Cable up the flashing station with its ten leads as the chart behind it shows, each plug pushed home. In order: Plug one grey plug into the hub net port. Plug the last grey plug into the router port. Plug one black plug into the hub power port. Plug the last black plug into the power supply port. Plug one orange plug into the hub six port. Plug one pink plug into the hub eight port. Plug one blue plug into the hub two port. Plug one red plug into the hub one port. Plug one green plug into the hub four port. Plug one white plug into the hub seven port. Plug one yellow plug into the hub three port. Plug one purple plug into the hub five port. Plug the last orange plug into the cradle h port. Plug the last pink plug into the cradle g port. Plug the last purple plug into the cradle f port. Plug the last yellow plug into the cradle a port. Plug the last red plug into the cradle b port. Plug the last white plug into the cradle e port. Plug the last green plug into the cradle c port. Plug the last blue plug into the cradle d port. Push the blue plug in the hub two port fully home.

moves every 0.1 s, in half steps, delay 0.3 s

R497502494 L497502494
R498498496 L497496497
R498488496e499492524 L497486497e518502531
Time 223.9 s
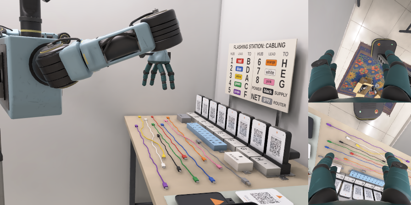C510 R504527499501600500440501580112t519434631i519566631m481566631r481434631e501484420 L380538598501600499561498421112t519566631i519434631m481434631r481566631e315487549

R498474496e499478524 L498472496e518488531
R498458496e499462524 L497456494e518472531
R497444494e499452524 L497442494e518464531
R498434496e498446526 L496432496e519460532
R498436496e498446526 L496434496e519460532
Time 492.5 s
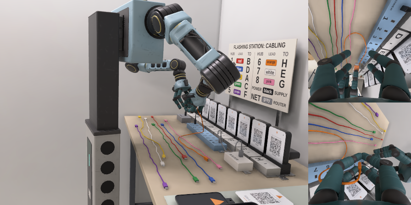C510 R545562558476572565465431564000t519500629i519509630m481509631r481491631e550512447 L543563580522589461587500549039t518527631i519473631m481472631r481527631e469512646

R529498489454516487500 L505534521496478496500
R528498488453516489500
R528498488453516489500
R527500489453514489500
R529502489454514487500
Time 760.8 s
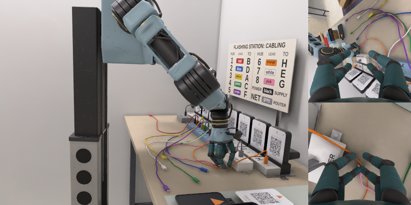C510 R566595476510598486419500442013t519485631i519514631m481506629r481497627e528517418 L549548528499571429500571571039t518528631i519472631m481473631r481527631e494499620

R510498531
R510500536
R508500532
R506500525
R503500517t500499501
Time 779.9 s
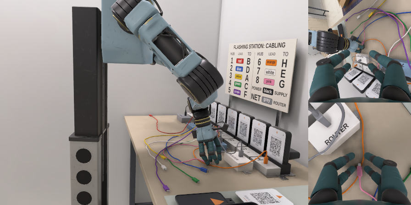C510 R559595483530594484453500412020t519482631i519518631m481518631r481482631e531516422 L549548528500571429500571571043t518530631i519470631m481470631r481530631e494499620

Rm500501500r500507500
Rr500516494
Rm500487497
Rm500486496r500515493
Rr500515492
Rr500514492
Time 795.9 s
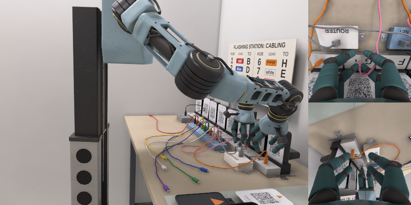C510 R597572464503587550400500505039t519472631i519527631m481528631r481473631e527510405 L592582504499600500478500598016t519516631i519484631m481492630r481509631e539511557

L507504493
L504504496500500503500
L503506497
L500510500
L499512501
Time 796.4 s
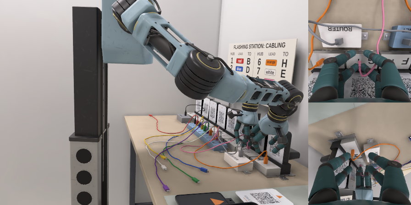C510 R597572464503587550400500505039t519472631i519527631m481528631r481473631e527510405 L594583502495600500479499598016t519516631i519484631m481492630r481509631e540509551

L497514503
L497512503
L497514503
L497516503
L497518503
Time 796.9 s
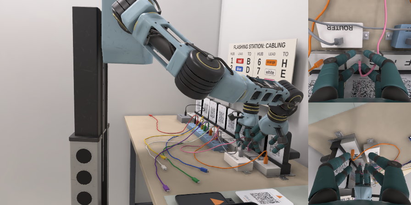C510 R597572464503587550400500505039t519472631i519527631m481528631r481473631e527510405 L594585501495600500479499598016t519516631i519484631m481492630r481509631e540508548

L497520503
L497520503
hold
hold
hold
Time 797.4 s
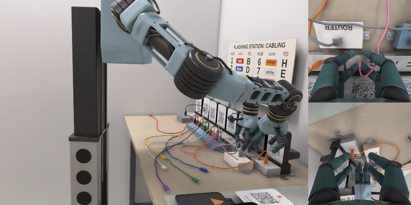C510 R597572464503587550400500505039t519472631i519527631m481528631r481473631e527510406 L594587501495600500479499598016t519516631i519484631m481492630r481509631e540508546

hold
R501482496 L497506503t500510500i500490500m500501497r500497496
R497462486 L497500503t500511500i500489500m500474501r500524500
R482446472494498500500 L497498503m500470500r500527499
R459442465490494499500 Lt500505500m500472501r500526500
R424464459483490498500 Lt500503500m500493500r500507500
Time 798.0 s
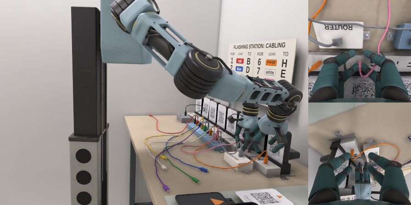C510 R597572464503587550400500505039t519472631i519527631m481528631r481473631e527510406 L594587501496600500478499598019t519518631i519482631m481492630r481510630e540508546

R392490457476486497500 Lm500504501r500497501
R373516458470482497500 Lm500508501r500493501
R364528458467482497500
R361534458466480498500 Lt499501500
R361534458466480498500 Lt499500500
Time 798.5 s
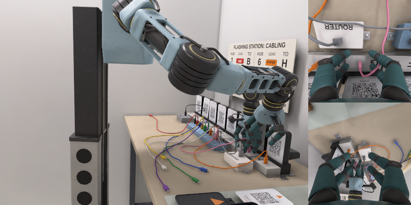C510 R588564456503590543400502502039t519472631i519527631m481528631r481473631e520506395 L594587501495600500478499598039t519528631i519473631m481467631r481532630e540509546

R359534458466480498500 L497494503
R359532458467480497500 L497486503
R358524455467482497500 L496470502
R360516454467482497500 L493454502t501499500
R360508451466482498500 L492434500
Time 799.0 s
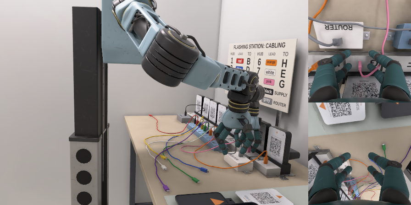C510 R561570447502598521401504488039t519472631i519527631m481528631r481473631e507500383 L594587501494600500478499598039t518528631i519473631m481472631r481527631e540508546

R361506449466482498500 L486418500
R368516451467482497500 L479402499
R381530457470484497500 L470392502497502500500e510486553
R407546471477488498500 L458400513489504500500
R433554487484492499500 L446416526480506498500
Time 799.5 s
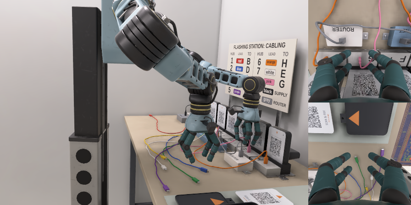C510 R534574437503600499403503475039t519472631i519527631m481528631r481473631e495491376 L594578501495600500478499598038t519528631i519473631m481473631r481527631e541508552

R459550500 L432440540469508498500
R478538506 L423458553460508496500
R489524509 L416468561455510496500
R495514506 L412474565455510496500
L412474565453512494500
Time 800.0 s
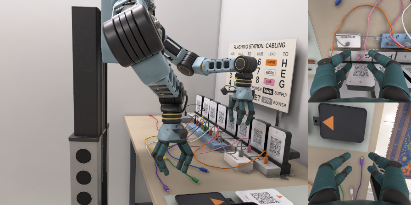C510 R516582431506599484406500467039t519472631i519527631m481528631r481473631e490492376 L586559503497600491481508598038t519527631i519473631m481473631r481527631e539509568

L413476564453512494500
R499500501 L414476562453512494500
L413478561453512494500
L413476561453512494500
L417478559455512496500
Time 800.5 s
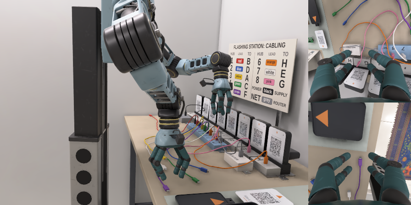C510 R515585432505599484406500467039t519472631i519527631m481528631r481473631e490495377 L569553515500592461489539591038t519527631i519473631m481473631r481527631e521514596

L431480550462510494500
L449484537470508497500
L470490521481504496500
L485496510
hold
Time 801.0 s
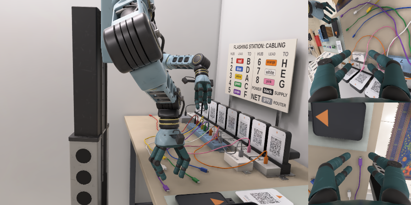C510 R515585432505599484406500467039t519472631i519527631m481528631r481473631e490495377 L553549527499576435498565576038t519527631i519473631m481473631r481527631e499503616

hold
hold
R497504497t500506500i500494500m500495500r500505500
R498512496t500512500i500488500m500488500r500511500
R497524492t500512500i500488500r500511500
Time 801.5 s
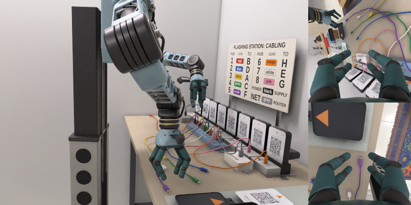C510 R515585432505599484406500467039t519472631i519527631m481528631r481473631e491495377 L549547529499570429500571570038t519527631i519473631m481473631r481527631e494498620

R497532492499502499500t500503499i500496499m500496499r500504499
R497536489t500512495i500482493m500483493r500518493
R497536492t500504498i500494498m500495498r500505498
R497532494t500513495i500482492m500482493r500517493
R497528497t500517492i500476486m500476487r500523487
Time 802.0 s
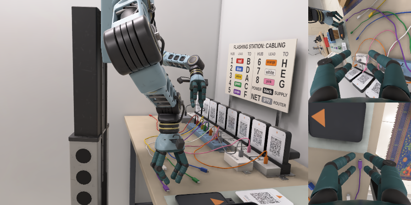C510 R515589431505598483405500467018t519483631i519517631m481518630r481483630e490496378 L549547529499570429500571570038t519527631i519473631m481473631r481527631e494498620

R497520500t500498502i500501502m500501502r500499502
R497514500t500498502i500500502m500501502r500500502
R499508499t500493504i500511505m500509505r500491505
R499504499r500493503
Ri500508502m500506502
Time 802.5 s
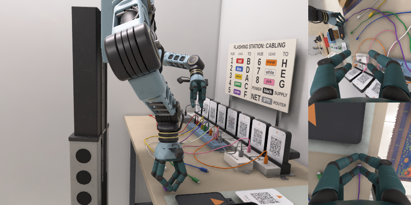C510 R515595430506598483405500468000t519491628i519505627m481507627r481493627e490499379 L549547529499570429500571570038t519527631i519473631m481473631r481527631e494498620

Ri500503501r500494502
Rm500501500
Rr500496501
Rr500497501
Rr500498501
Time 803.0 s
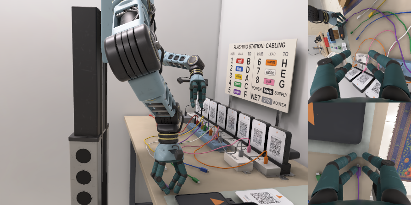C510 R515596430506598483405500468012t519486631i519514631m481514631r481487630e490499379 L549547529499570429500571570038t519527631i519473631m481473631r481527631e494498620

hold
Rr500500501
hold
Rr500501500
Rm500489497r500498499
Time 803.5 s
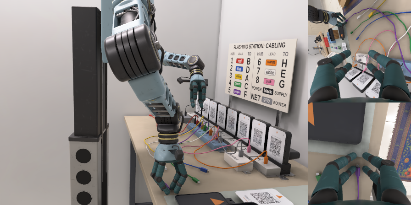C510 R515596430506598483405500468012t519486631i519514631m481514631r481483632e490499379 L549547529499570429500571570038t519527631i519473631m481473631r481527631e494498620

Rm500485494r500507499
Rm500485493r500516494
Rm500488493
Rm500486491
Rm500486491
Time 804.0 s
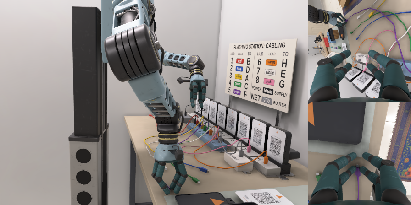C510 R515596430506598483405500468012t519486631i519514631m481505628r481485632e490499379 L549547529499570429500571570038t519527631i519473631m481473631r481527631e494498620

hold
hold
Rm500487492r500512495
hold
hold
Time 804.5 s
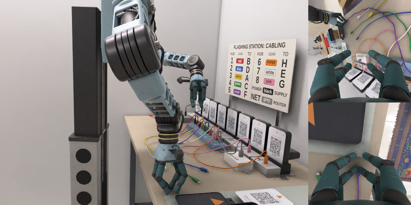C510 R515596430506598483405500468012t519486631i519514631m481503626r481488631e490499379 L549547529499570429500571570038t519527631i519473631m481473631r481527631e494498620

R497494500 Lt500503500i500497500m500497500r500503500
R499488501
R500476503
R505466510503502500500
R515464528507504501500
R524466547511506502500
R533468564516506504500
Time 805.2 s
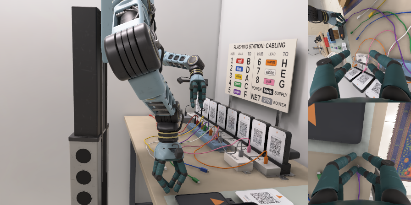C510 R515594430506598483405500468012t519486631i519514631m481502626r481488631e490498379 L549547529499570429500571570043t519530631i519470631m481470631r481530631e494498620

R541470576520506502500
R542470581521508504500
R545472583524508503500
R547472588527510503500
R550472590531512505500
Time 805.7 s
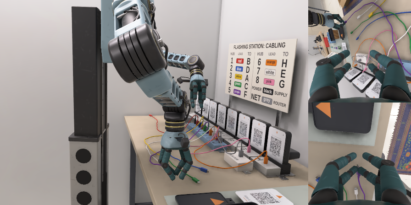C510 R520588439504599491404501471012t519486631i519514631m481502626r481488631e493500380 L549547529499570429500571570044t519530631i519470631m481470631r481530631e494498620

R551472592536514506500
R554474594538516506500
R553474596541516506500
R554474597541516506500 L497500497
R553474596543516507500 L495508485
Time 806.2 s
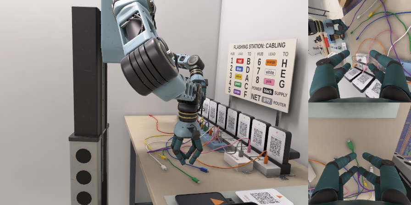C510 R530582457501600509402503479012t519486631i519514631m481502626r481488631e499506385 L549547529499570429500571570044t519530631i519470631m481470631r481530631e494498620

R553474596543518507500 L490520466
R553474596544518506500 L487538441
R551474592541518506500 L486550424
R544478576535514503500 L492552421
R533484558527510503500 L498546432
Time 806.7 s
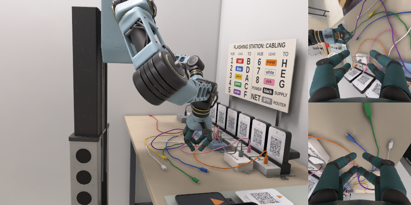C510 R541577477498593536400502491012t519486631i519514631m481502626r481488631e504512391 L549549527499570429500571570044t519530631i519470631m481470631r481530631e495500619

R520490535 L503534453
R509494517508504500500 L503522470
L502512486
hold
hold
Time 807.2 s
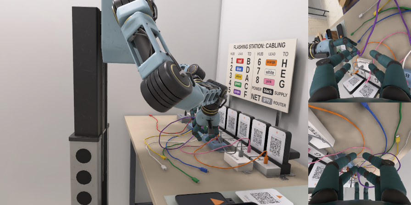C510 R550573492499583556400500499012t519486631i519514631m481502626r481488631e508517398 L548558514499570429500571570044t519530631i519470631m481470631r481530631e498513610

hold
R497500500
hold
L499500499
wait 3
L501504493500498506500t500495500i500505500m500505500r500495500
L502510486500492511500
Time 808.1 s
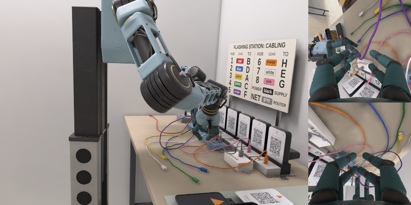C510 R550573493500582557400500501012t519486631i519514631m481502626r481488631e508518398 L549560512499570429500571570044t519530631i519470631m481470631r481530631e499514608

L505520477502486521500t500495500i500505500m500505500r500495500
L507528469501480528500t500495500i500505500m500506500r500495500
L506532464501478531500t500495500i500505500m500506500r500495500
L503530465501478528500t500495500i500505500m500506500r500495500
L493524469502484521500t500495500i500505500m500506500r500495500
L486516476500490514500t500495500i500505500m500506500r500495500
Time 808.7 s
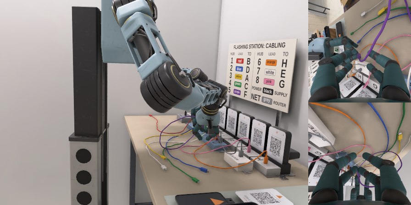C510 R550573493500582557400500501012t519486631i519514631m481502626r481488631e508518398 L549563509497571429489570570033t519524631i519475631m481475631r481525631e500517605

L482508484t500495500i500505500m500506500r500495500
L483504489t500495500i500505500m500506500r500495500
Lt500495500i500505500m500506500r500495500
L493500496t500495500i500505500m500506500r500495500
Lt500495500i500505500m500500499r500495500
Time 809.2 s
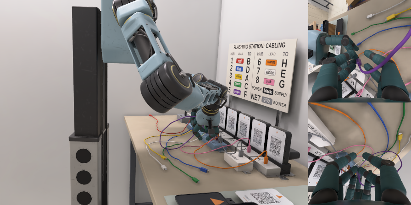C510 R550573493500582557400500501012t519486631i519514631m481502626r481488631e508518398 L549567503494570429471567569018t519517631i519482631m481484631r481518631e501522599

Lt500495500i500505500r500501500
Lt500495500i500505500r500501500
Lt500495500i500505500r500501500
Lt500495500i500505500
Lt500494500i500505500m500499501
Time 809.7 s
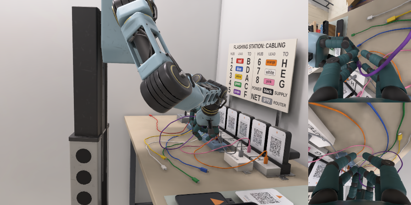C510 R550573493500582557400500501012t519486631i519514631m481502626r481488630e508518398 L547568502494570429471567569003t519509631i519489631m481487631r481513631e501522599

Li500506499
Li500508499
Lt500491495i500514493m500511496r500488495
Lt500481489i500528483m500525488r500473487
Lt500472481i500540469m500537476r500462475
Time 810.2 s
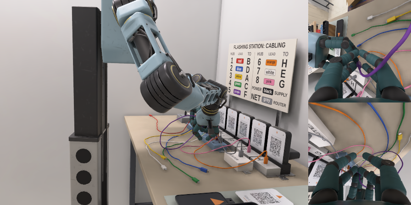C510 R550573493500582557400500501012t519486631i519514631m481502626r481488630e508518398 L547568502494570429471567569000t519504633i519492633m481486631r481514631e501522599

Lt500470479i500542465m500538472r500462472
Rr500510496 Lm500531476r500470477
L496500499t499475483i500538471m500526482r500475482
Lt499480487i500532478m500519487r500481488
Lt500486492i500523486m500511493r500490494
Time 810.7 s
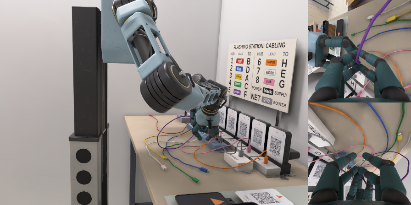C510 R550573493500582557400500500012t519486631i519514631m481504627r481490630e508517398 L548568502494570429471567569000t519503631i519493632m481496628r481503627e501522599

Rr500509496 Lt500493495i500514492m500501498r500500499
L497500500t500497498i500506496m500494501r500507502
Lt500497498m500494502r500507502
Lt500497498i500506497m500493502r500507502
Li500506497
